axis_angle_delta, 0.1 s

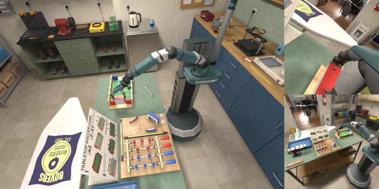R 200 -744 126, 17 -1 -99, -7 -100 0, 81, tips 15 -1 124, 21 95 125, 4 95 125. Base. Camera 1039 -604 1053, -67 5 -74, 12 99 -4

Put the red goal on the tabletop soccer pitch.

position: 0.0 0.0 -0.6; rotation: 0.63 0.12 -0.77 0.1; gripper: 6.6; thumb: 0.1 2.0 0.0; index: -0.1 -1.3 0.1; middle: 0.0 -0.7 0.0
